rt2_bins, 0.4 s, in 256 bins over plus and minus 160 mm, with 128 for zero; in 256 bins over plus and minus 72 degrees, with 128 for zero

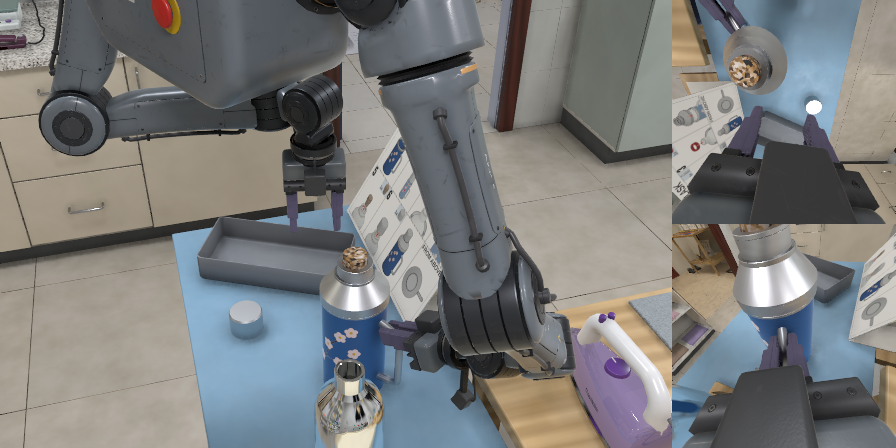R 202 -109 168, -8 90 -42, 100 9 0, 13. L 174 47 322, 0 1 -100, -80 61 1, 58. Base. Camera -444 -719 1030, 53 61 -59, 75 -66 -1

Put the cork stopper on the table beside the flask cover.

0 128 128 128 128 128 128 255 143 78 118 128 128 120 97 128 128 128
